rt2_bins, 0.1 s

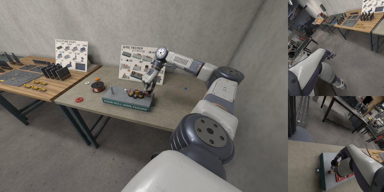R 371 -510 117, 0 0 -100, 26 96 0, 9, tips 15 31 124, 16 65 125, 6 44 63, -10 41 57, -22 41 52. L 515 366 575, 0 0 -100, -100 0 0, 96, tips 15 12 123, 21 -106 124, 4 -106 125, -13 -107 122, -28 -104 102. Base. Head -55 40. Camera 99 -70 507, 45 -63 -64, -81 -58 0

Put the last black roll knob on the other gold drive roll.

0 148 134 127 128 128 128 255 128 128 128 128 128 128 128 128 128 128 128 128 128 128 128 128 128 128 128 128 128 0 128 128 128 128 128 128 128 128 128 128 128 128 128 128 128 128 128 128 128 128
